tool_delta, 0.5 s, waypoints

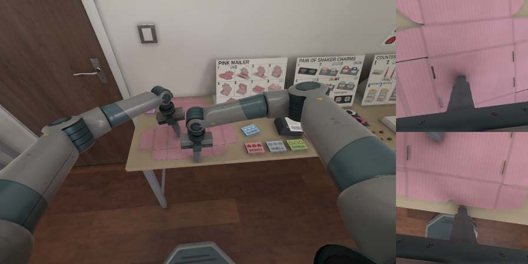R -5 640 403, 0 100 0, 100 0 9, 0. L -99 643 560, 21 98 2, 97 -22 8, 0. Base. Head -5 48. Camera 658, 0 74 67, 100 0 0

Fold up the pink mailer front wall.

R511499511500500500500 L497496518500500500500 B500500500
